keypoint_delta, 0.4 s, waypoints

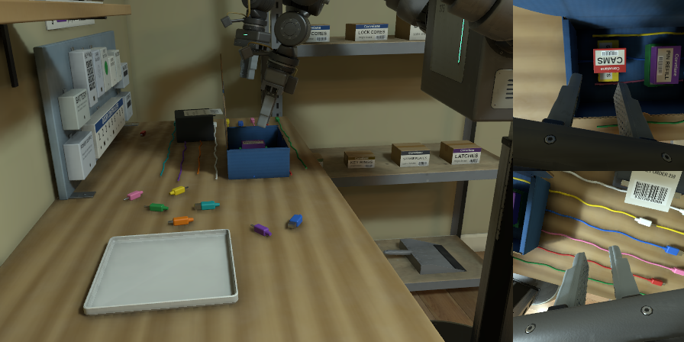R -30 179 1347, -17 98 -8, -58 -4 82, 25. L 12 243 1046, -31 95 1, 17 4 99, 37. Base. Camera 371, -1 33 94, 100 2 0

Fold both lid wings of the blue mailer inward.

R457478449542504515505503484 L475455446561510485515508540 B500500500
